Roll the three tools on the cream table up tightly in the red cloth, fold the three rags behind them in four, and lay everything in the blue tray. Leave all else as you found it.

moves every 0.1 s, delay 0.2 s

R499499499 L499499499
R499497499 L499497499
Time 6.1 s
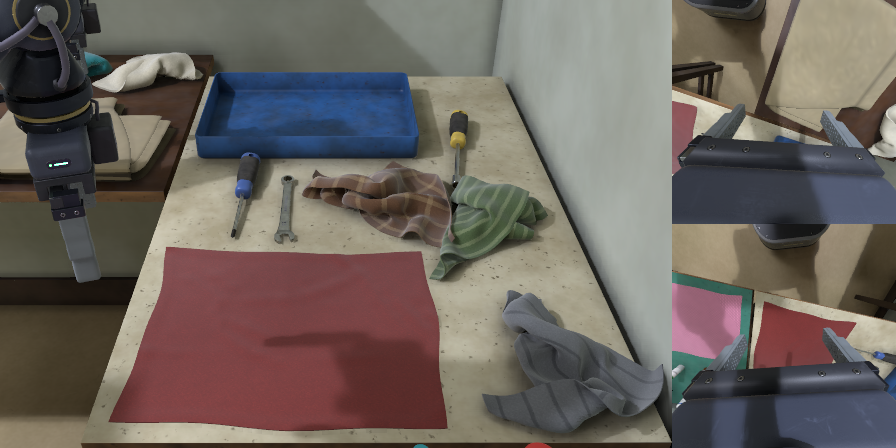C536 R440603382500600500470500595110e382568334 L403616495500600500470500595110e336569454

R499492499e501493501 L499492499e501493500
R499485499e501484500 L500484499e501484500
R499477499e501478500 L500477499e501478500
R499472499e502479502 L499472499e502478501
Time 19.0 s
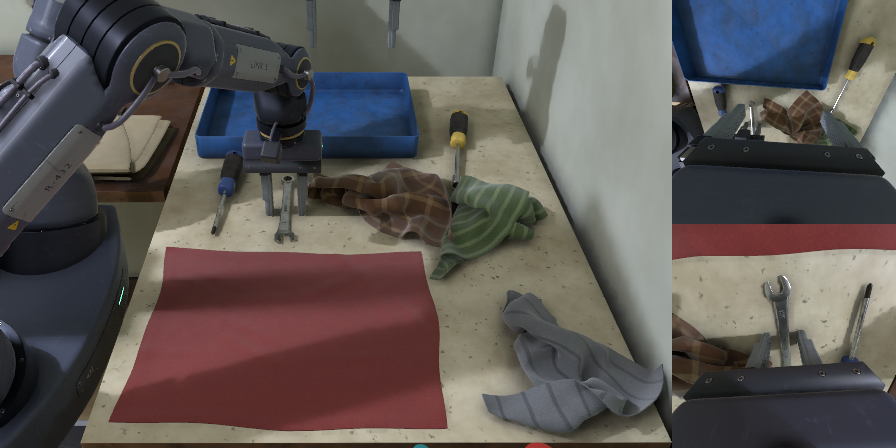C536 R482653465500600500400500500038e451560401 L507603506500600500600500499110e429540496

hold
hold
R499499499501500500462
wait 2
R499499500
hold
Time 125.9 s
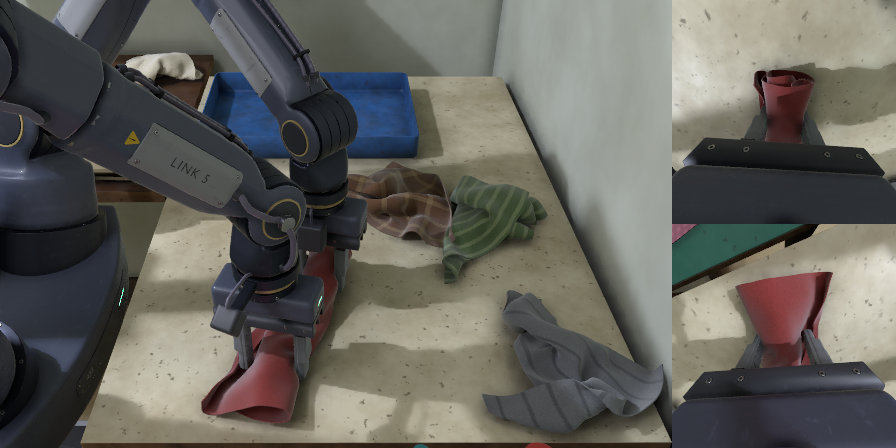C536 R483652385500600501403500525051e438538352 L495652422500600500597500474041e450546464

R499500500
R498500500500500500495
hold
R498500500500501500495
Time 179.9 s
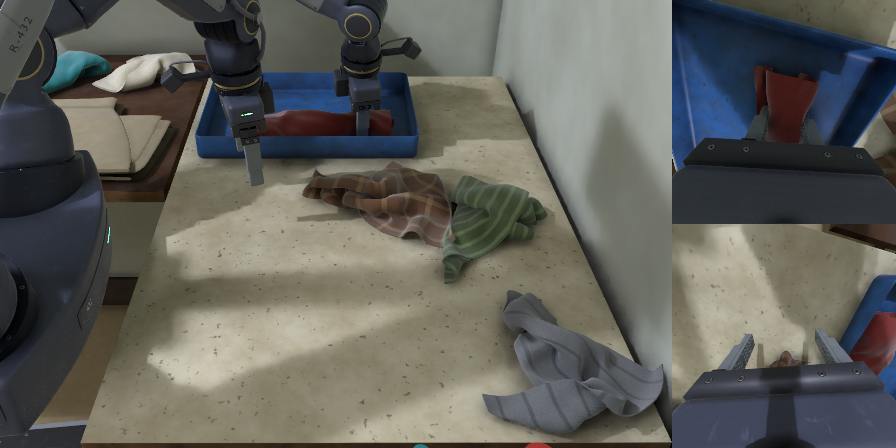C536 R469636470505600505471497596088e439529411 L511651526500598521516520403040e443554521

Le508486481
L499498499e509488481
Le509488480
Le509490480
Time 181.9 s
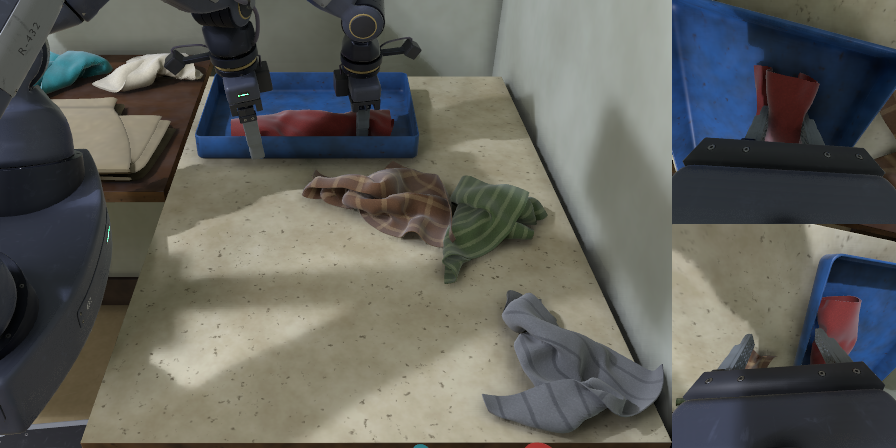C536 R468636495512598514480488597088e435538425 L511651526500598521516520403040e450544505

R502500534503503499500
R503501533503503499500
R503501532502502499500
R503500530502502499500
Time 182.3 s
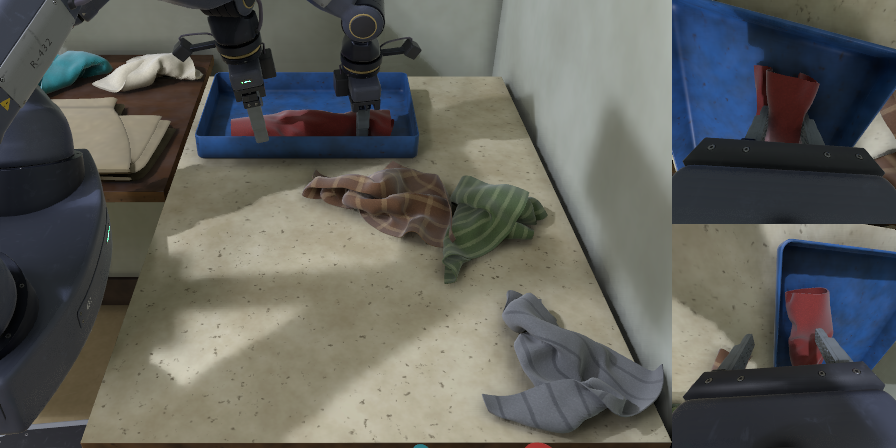C536 R469637510514598517484485598088e434549432 L511651526500598521516520403040e450544505

R502500527502502499500
R501500518
R500500511501501499500
hold
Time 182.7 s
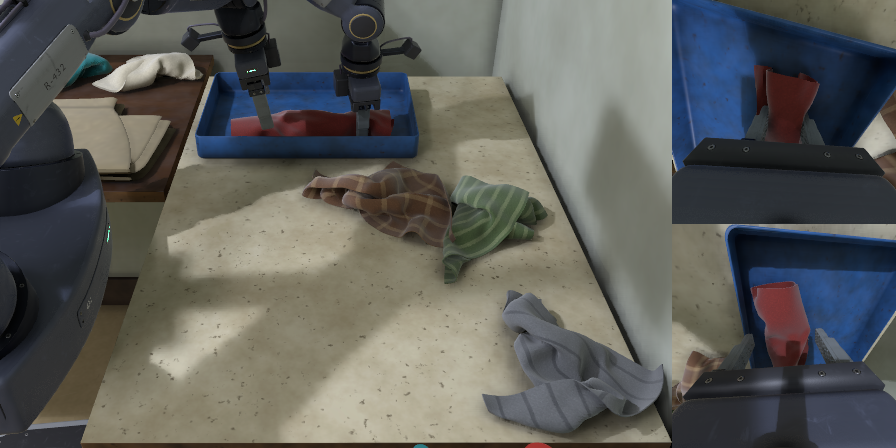C536 R471637520515597518487484598088e433561439 L511651526500598521516520403040e450544505

hold
hold
hold
R501505500
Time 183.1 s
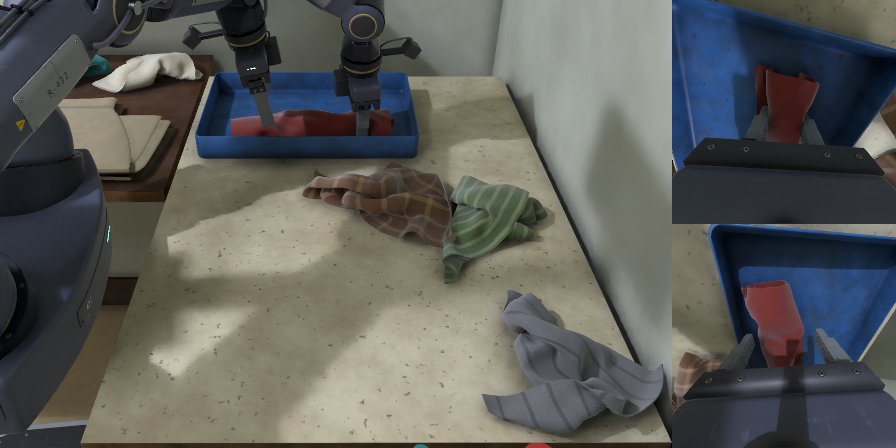C536 R471637522516597519487483598088e433563439 L511651526500598521516520403040e450544505

R503511501
R503515501
R503514500
R501509499
hold
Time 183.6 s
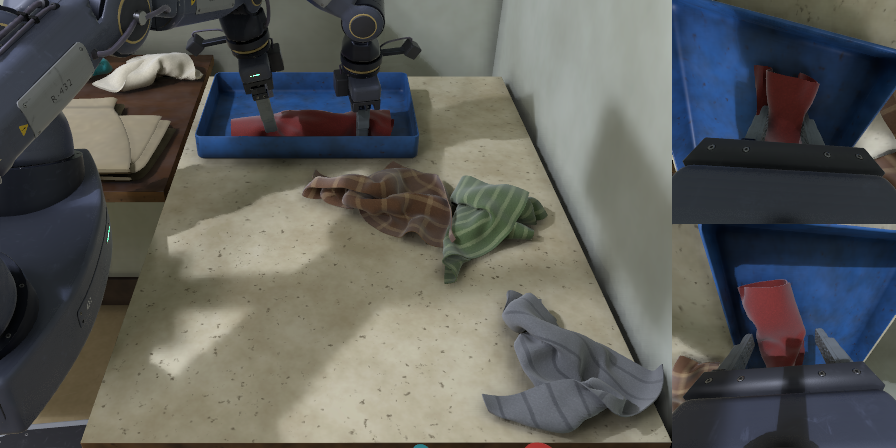C536 R472642523516597519487483598088e434568440 L511651526500598521516520403040e450544505

hold
R499499499
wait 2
R499501499
R499503499
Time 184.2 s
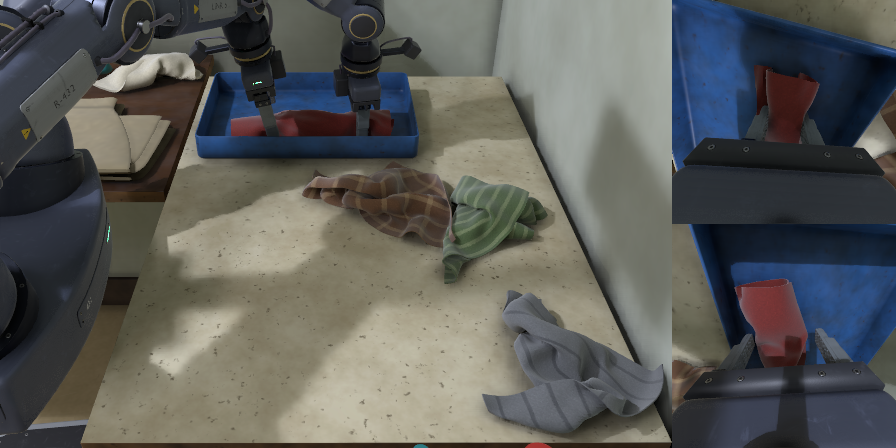C536 R472644523516597519487483598088e434569441 L511651526500598521516520403040e450544505

R499505499
R499505498
R499505498
R499504498
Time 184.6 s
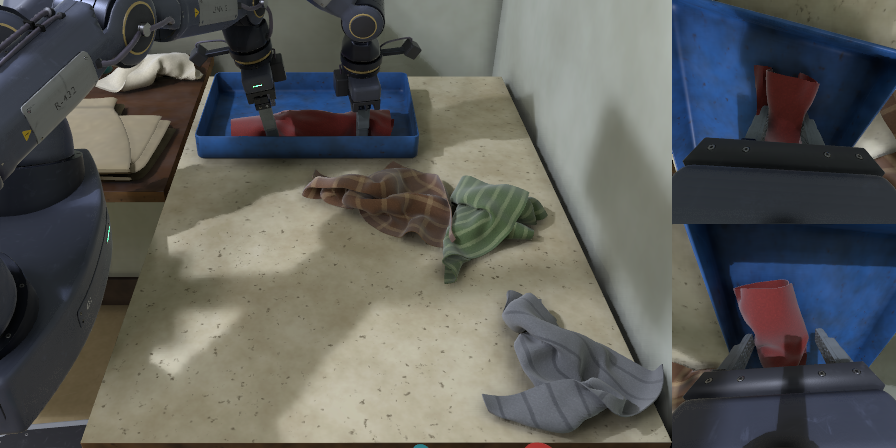C536 R472646523516597519487483598088e434570441 L511651526500598521516520403040e450544505

R499504499
R499504499
R499504499
R499504498
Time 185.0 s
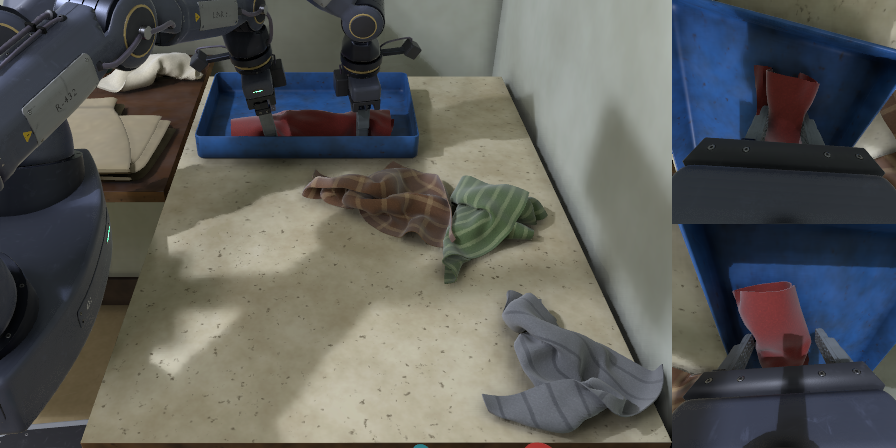C536 R472648523516597519487483598088e434571441 L511651526500598521516520403040e450544505

hold
hold
R499499499
hold
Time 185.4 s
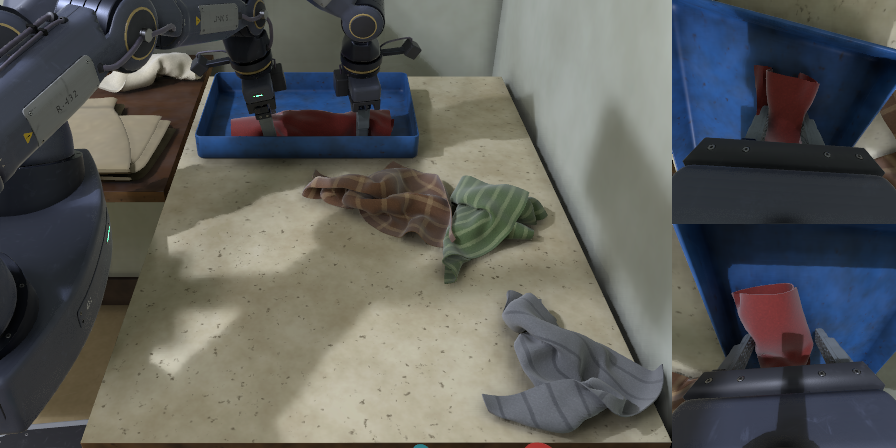C536 R472649523516597519487483598088e434572441 L511651526500598521516520403040e450544505

R499499499500500500493
R499499499
hold
R499499498501500500504
R499499498501500500493
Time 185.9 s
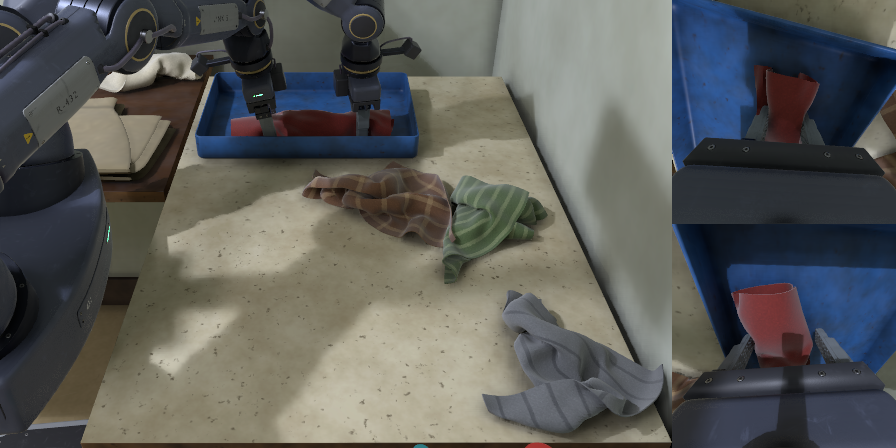C536 R472649523516597519487483598081e434572441 L511651526500598521516520403040e450544505

hold
hold
R499499499500500500504
R499499499500500500493
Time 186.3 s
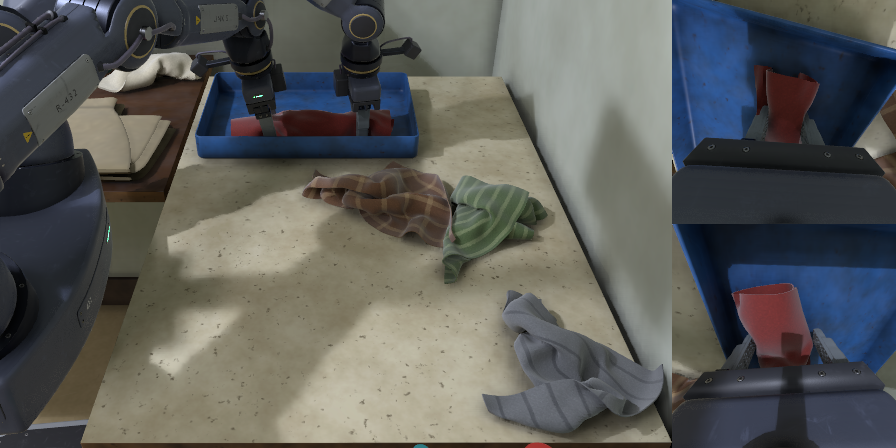C536 R472649523516597519487482598074e434571441 L511651526500598521516520403040e450544505

hold
R499499499500500500493
hold
R499499499500500500493
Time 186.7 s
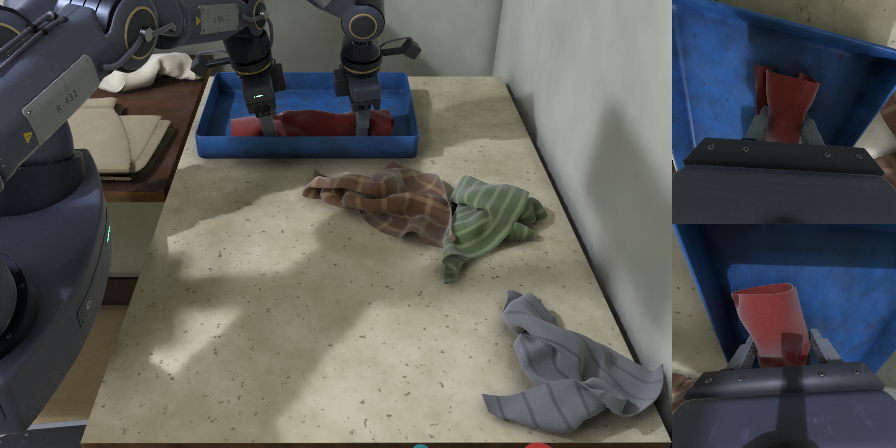C536 R472649523516597519487483598067e435571441 L511651526500598521516520403040e450544505

R499499498500500500493
hold
hold
hold
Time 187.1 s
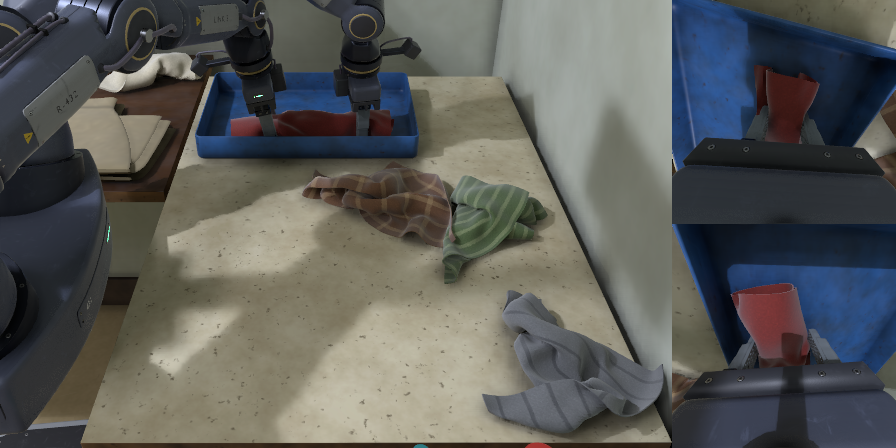C536 R472649523516597519487483598060e435571441 L511651526500598521516520403040e450544505

R499499499500500500493
hold
R499499499500500500493
hold
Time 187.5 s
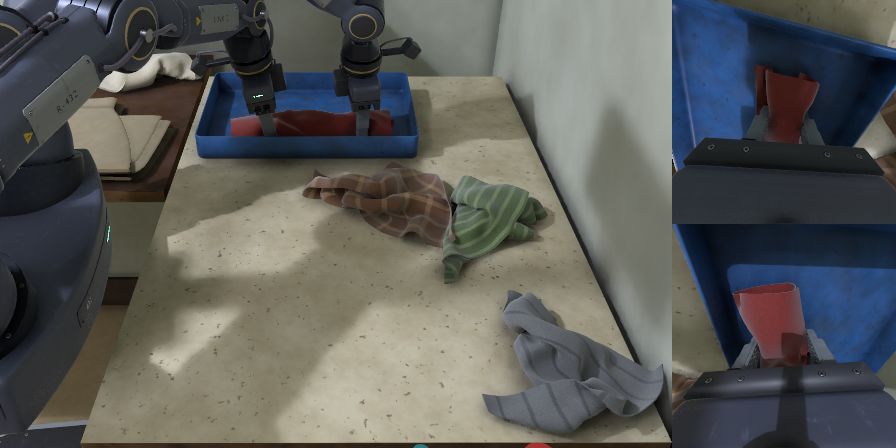C536 R472649523515597519487483598061e435572441 L511651526500598521516520403040e450544505

R499499499500500500493
hold
R499499499501500500493
hold
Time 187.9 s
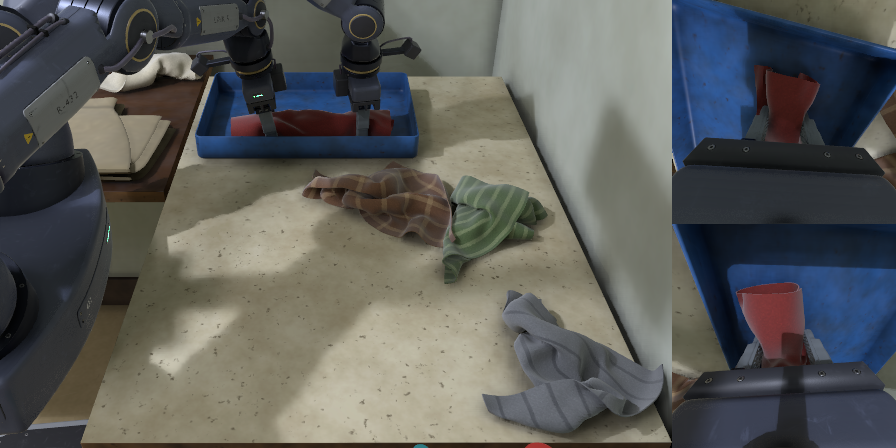C536 R472649523515597519487483598055e435572441 L511651526500598521516521403040e450544505

R499498499500500499493
hold
R499499499500500500500
hold
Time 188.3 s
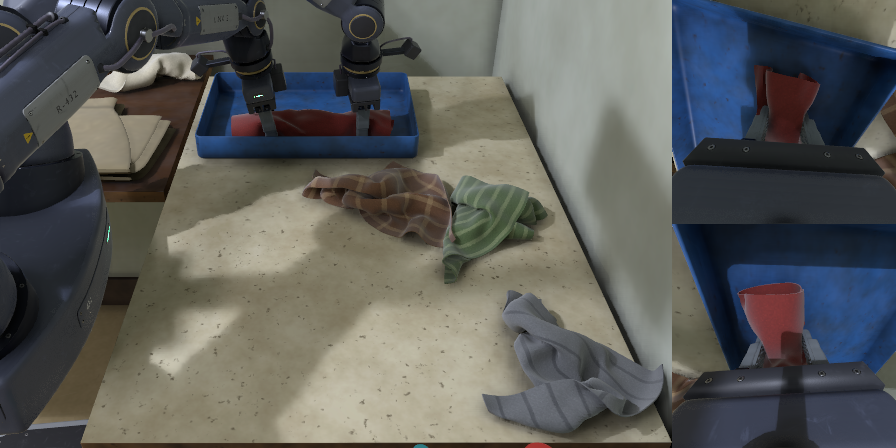C536 R472649523516597519487483598048e434572441 L511651526500598521516521403040e450544505

hold
R499499498500501500493
L499499499499500500504
hold
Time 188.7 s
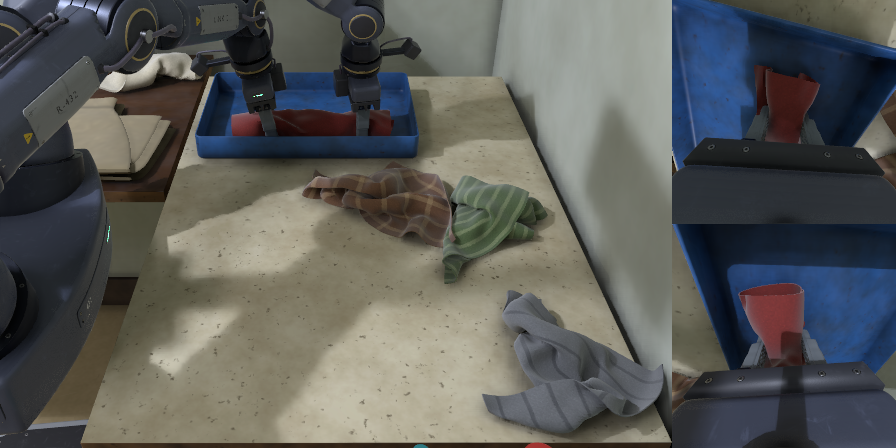C536 R472649523516597519487483598044e434572441 L511651526500598521516521403040e451544504

hold
R499500499501501500493
R499501499501501500504
hold
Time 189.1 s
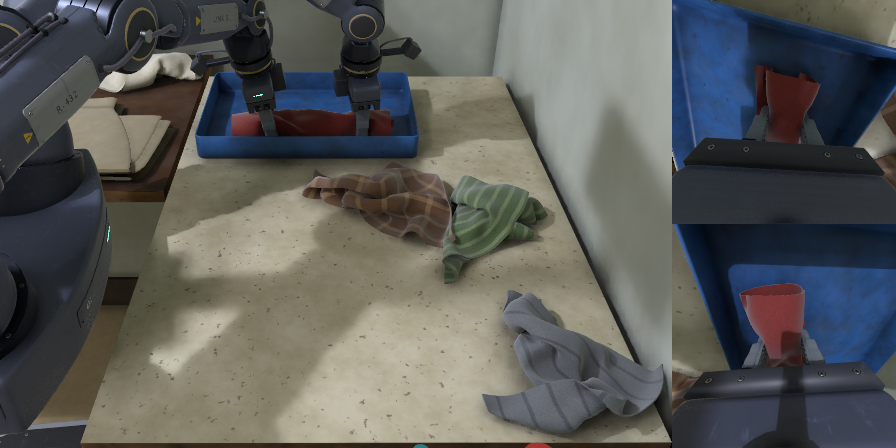C536 R472649523516597519487483598043e434572441 L511651526500598521516521403040e450544504

R499502498
R499503498
hold
R499503498
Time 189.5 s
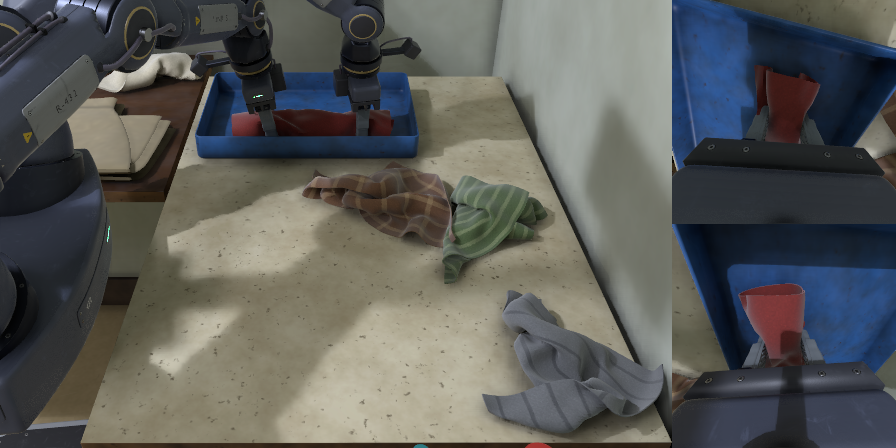C536 R472649523516597520487482598043e434571441 L511650526500598521516521403040e451544504

hold
hold
hold
hold
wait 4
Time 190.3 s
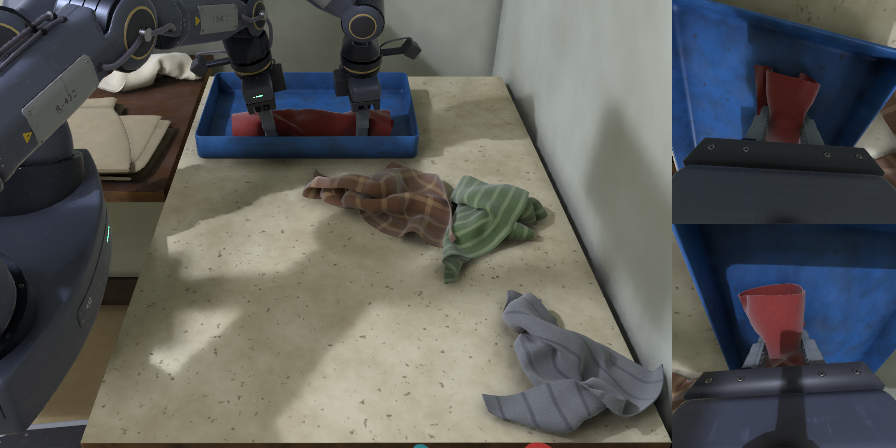C536 R472649523516597520487482598043e434571441 L511651526500598521516521403040e451544505

hold
R499501497 L499497498
R499499497 L499494498
R499494497 L499490498
R499487497 L499485497
R499481496500501500500 L499480496
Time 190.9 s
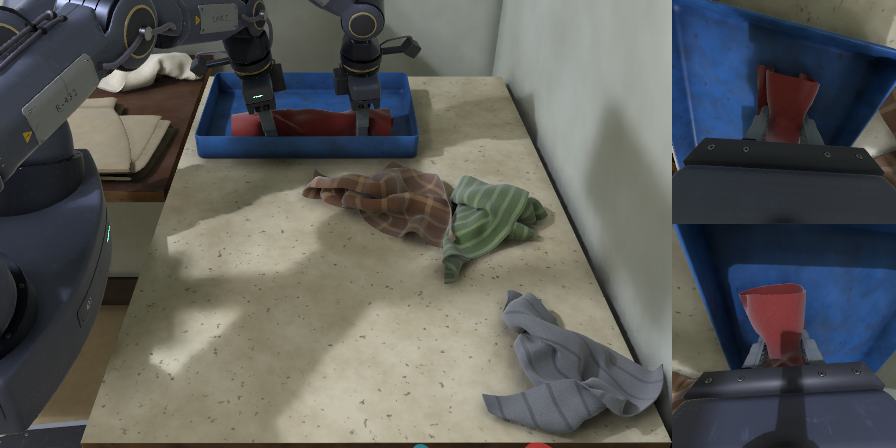C536 R472649522516597519487483598043e434571441 L511649526500598521516521403040e450543504

R499477494 L499477495
R499476492500500500500 L499475493
R498474489 L498474491499499500500
R497475486501499501500 L497475489499498500500
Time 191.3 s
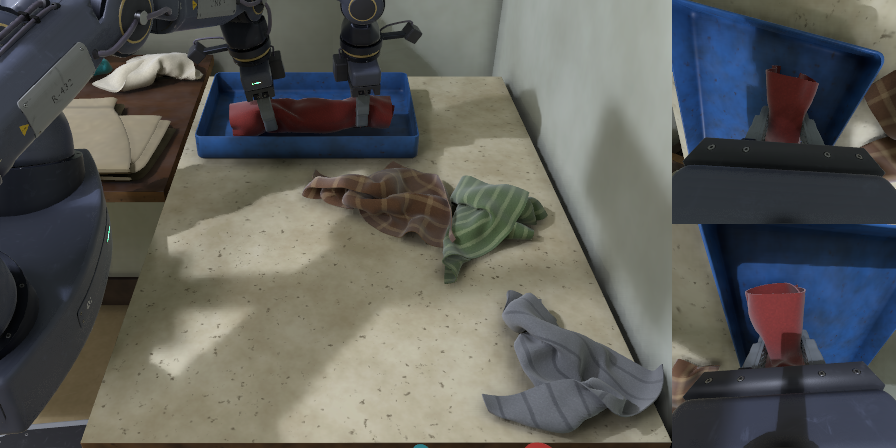C536 R472641521516597519486483598043e434564439 L511641524500598521516521403040e447538503

R498476483501499501500 L497477487499498500500
R498481478500498500500 L497481484499497500500
R498487475500497500500 L497487481499496500500
R498491472499497500500 L496491478499496500500
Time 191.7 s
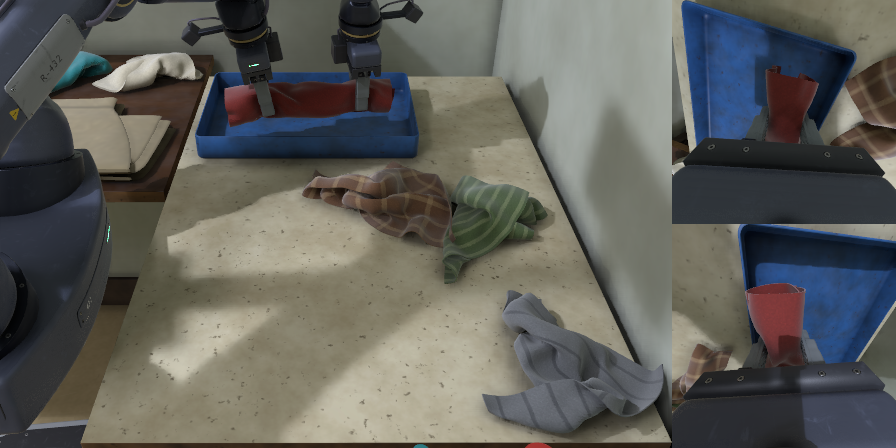C536 R471632514515597520483483597043e434551433 L510632520500598521520520404040e443533501

R498494471499497500500 L496494477498496500500
R498495470499497500500 L496495477498495500500
R498495470499496500500 L496495477498495500500
R498495469499496500500 L496495476499496500500
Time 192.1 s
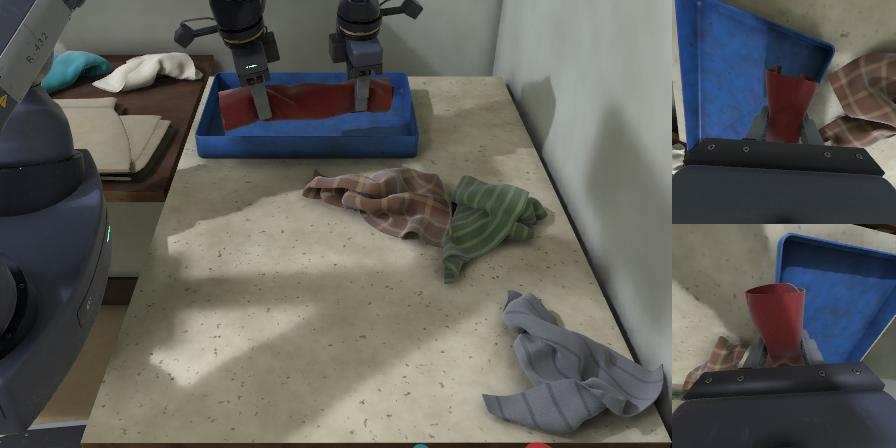C536 R471629503514597519477484596043e435540426 L509629511499598519526519405040e443530497

R498495470500497500500 L496495477499496500500
R498495471500496500500 L496496478498495500500
R499495470499495500500 L496496478498494500500e501496490
R500496470499494500500 L495496479498493500500
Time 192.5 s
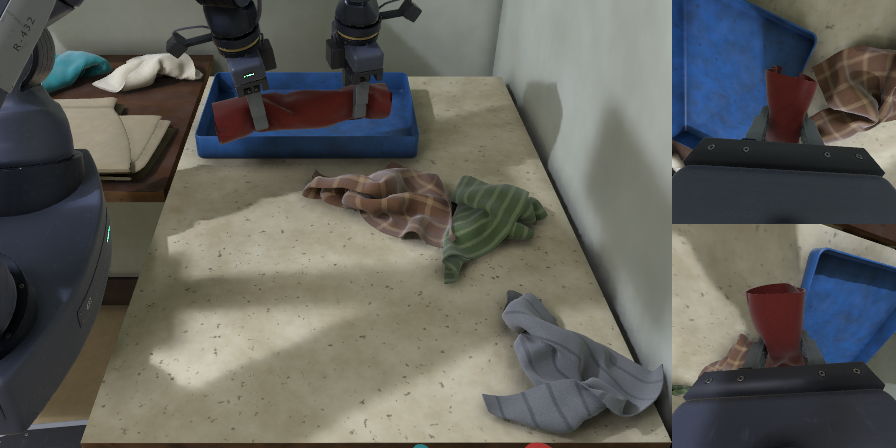C536 R470628491513597520471485594043e435531417 L508628502498598518533518407040e442528494

R501497470499493500500 L495497479498492500500
R502498470499492499500 L494498481498491500500
R503499471499491499500 L494499482498490500500
R504499470500490499500 L493499482499490500500
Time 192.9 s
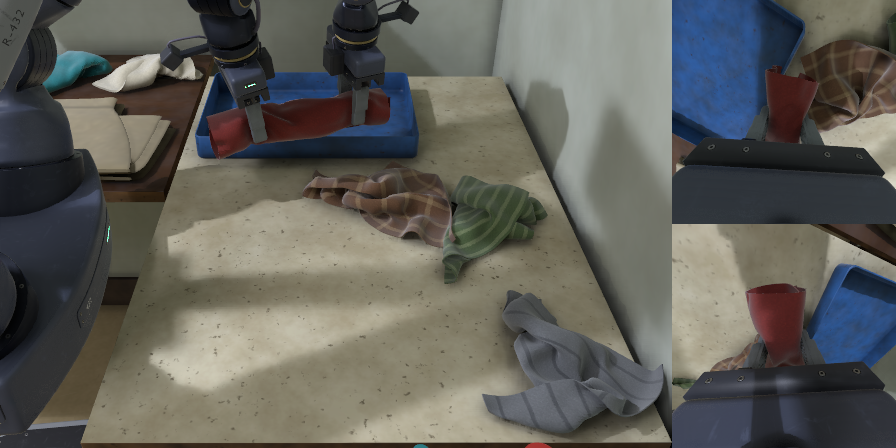C536 R470627480511598519461487591043e437526409 L506627494496599516543516411040e443527490

R505498471500491499504 L493500482499490500500
R505498471499491499500 L492500482498490500500
R505498471499491499500 L492499482498490500500
R506498470500491499500 L492499482498490500500
